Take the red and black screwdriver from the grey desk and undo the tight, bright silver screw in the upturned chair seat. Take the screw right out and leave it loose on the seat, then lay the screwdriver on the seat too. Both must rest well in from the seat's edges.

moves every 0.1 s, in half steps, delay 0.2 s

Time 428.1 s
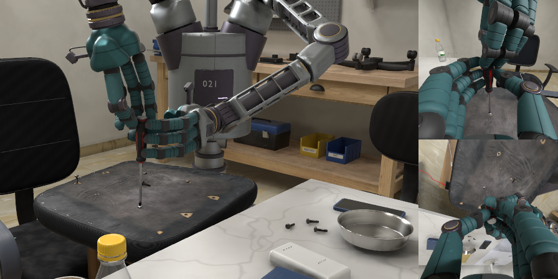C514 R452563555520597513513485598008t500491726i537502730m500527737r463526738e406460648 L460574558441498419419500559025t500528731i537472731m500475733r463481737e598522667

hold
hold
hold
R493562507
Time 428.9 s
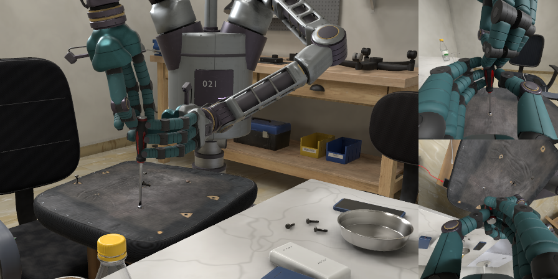C514 R452563555518597514506485599008t500490727i537502730m500526737r463526738e407459648 L460574558444498417417500556024t500530732i537475729m500478732r463482736e598522667

R497516508 L501512504e499504501
hold
L500512503
hold
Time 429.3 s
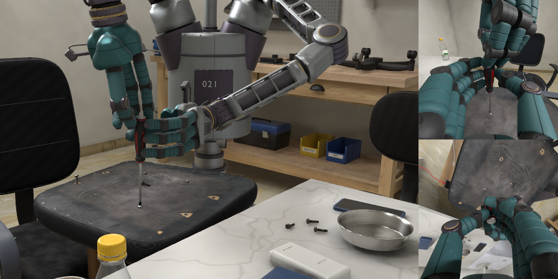C514 R451562555515598513506486599008t500489727i537502730m500525738r463525738e405457649 L460574558444499417417501556024t500531732i537476729m500478732r463483736e599521667

R496516504t500514494m500482494r500482495
R498510504500500503500t500505498m500494498r500494498 L500508503
R501502504500500500500t500499500i500501500m500501500r500501500 L500506503
R503498503500500500500t500499500i500502500m500501500r500501500
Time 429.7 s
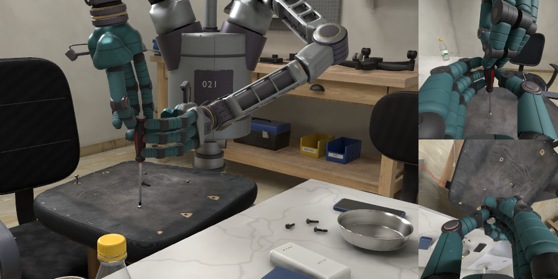C514 R451562555516598512507486599008t500489728i537502730m500525738r463526738e405456649 L460574558444500417417501556024t500531732i537476729m500478731r463483736e598521667

R504492504t500498500i500503500m500502500r500501500 L501506504
R505480506495500507500t500498500i500503500m500502499r500501499
R505466506491502514500t500493500i500509501m500504498r500503498
R512450511485514522500t500482502i500521503m500506497r500506497e495440515
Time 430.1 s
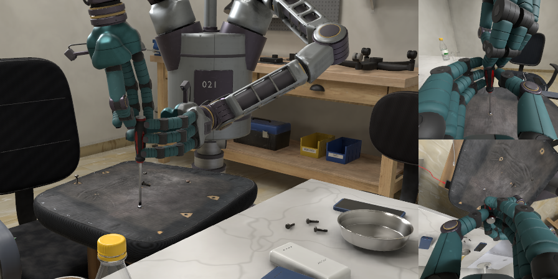C514 R451561555515598511507487599014t500486728i537504730m500528738r463528739e404454650 L460574558444500417417501556024t500531732i537475729m500478731r463483736e599521667

R517444517482530524500t500480503i500523503m500506498e502420517
R514456519489556518500t500486503i500519503m500503499r500503498e530406513
R506472516500582506500t500493502m500500499r500500499e545424505
R504484510501594499500i500505501
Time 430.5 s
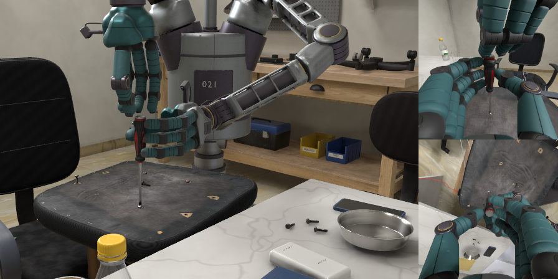C514 R453551557500600499532501595037t500469730i537527733m500534735r463533735e404435655 L460574558443500418418501557024t500531732i537476729m500478731r463483736e599521667

R505492509503596497500t500498501 L500506503
R509496510503596497500
R509496508501596499500
R512496508503594500500
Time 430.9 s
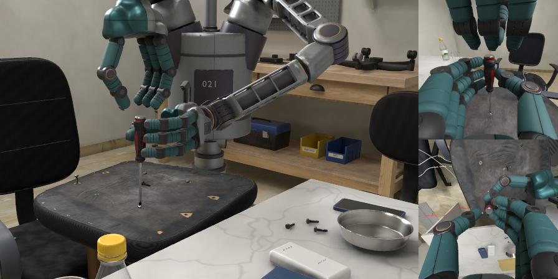C514 R454550559500600499587500549038t500466732i537531734m500532734r463533735e410425656 L460574558443500418418501557024t500531732i537476729m500478731r463483736e599521667

R514498506503596500500r500499500e529498490
R515496502500598500500
R511496501500598500500
R513496499501598499500
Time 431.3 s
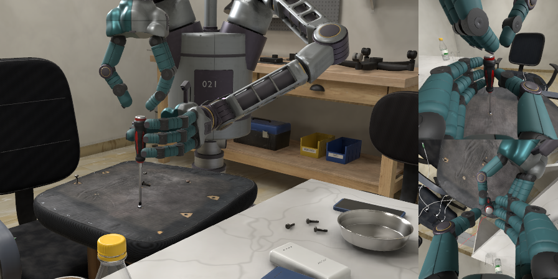C514 R457550560500600499594500467038t500466732i537531734m500532734r463532735e415421656 L460574558443500418418501557024t500531732i537476729m500478731r463483736e599521667

R513498496501598499500
R510498494501598501500
R509496492500598500500e533502489
R509496492500600500500e529506490
